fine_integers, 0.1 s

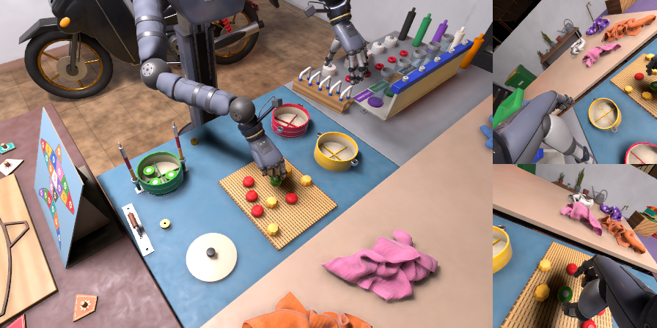R 703 -154 84, 2 25 -97, 100 -8 0, 33, tips 15 14 124, 15 80 125, 6 43 74, -10 40 66, -22 39 60. L 630 127 293, 0 0 -100, -100 0 0, 96, tips 15 12 123, 21 -106 124, 4 -106 125, -13 -107 122, -28 -104 102. Base. Camera 1145 -573 818, -53 37 -76, 56 83 1
70317,-15449,8386,-21714,-20033,-2745,3318,1504,1350,12415,1509,7986,12538,576,4350,7412,-1016,3992,6585,-2164,3926,5977,62984,12692,29266,-22223,22202,14,9600,1510,1201,12308,2107,-10568,12423,400,-10622,12529,-1252,-10688,12155,-2813,-10439,10221,0,0,0

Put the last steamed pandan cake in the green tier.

70315,-15298,6368,-21684,-20017,-2866,3290,1516,1398,12413,1518,7939,12541,574,4350,7422,-1024,4028,6549,-2139,3926,5992,62965,12660,29276,-22217,22200,2,9600,1510,1198,12309,2107,-10568,12423,400,-10622,12529,-1252,-10688,12155,-2814,-10439,10221,-8,-1,-1
